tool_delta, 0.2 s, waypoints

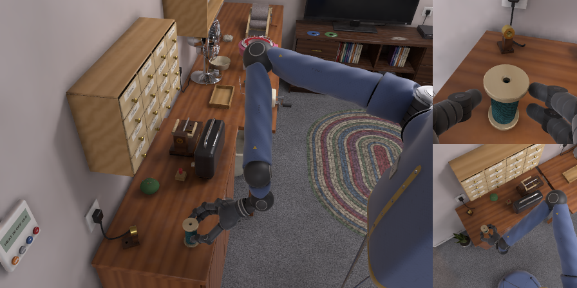R -68 997 752, -83 55 -2, -2 0 100, 60, tips 0 -42 177, 15 40 178, -15 41 179. Camera 1074, 0 63 77, 100 0 0

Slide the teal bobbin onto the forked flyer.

R501500511501500500500t500500500i500500500m500500500
